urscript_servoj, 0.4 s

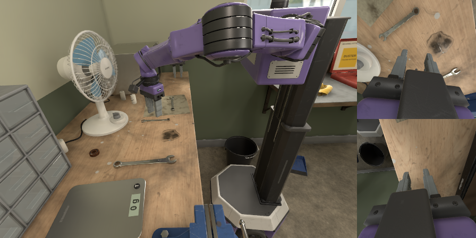R joints 109 58 59 107 -59 -87 -29, 486 -269 251, 0 0 -100, 98 18 0, 31. L joints 104 45 64 96 -56 -87 -54, 528 209 251, 0 -1 -100, -79 61 0, 42. Torso joints 815. Base. Camera 340 810 592, 13 -84 -53, -99 -11 -5
servoj([1.9045, 1.0148, 1.0325, 1.8714, -1.0298, -1.5192, -0.5112]) # right
rq_move(171) # right
servoj([1.8174, 0.7780, 1.1173, 1.6816, -0.9757, -1.5127, -0.9464]) # left
rq_move(142) # left
set_torso([0.815])
set_base([0.000, 0.000, 0.0000])

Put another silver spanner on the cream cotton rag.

servoj([1.9042, 1.0139, 1.0321, 1.8715, -1.0307, -1.5189, -0.5102]) # right
servoj([1.7944, 0.9584, 1.1378, 1.6083, -0.9826, -1.5701, -1.4943]) # left
set_base([0.000, 0.000, 0.0005])
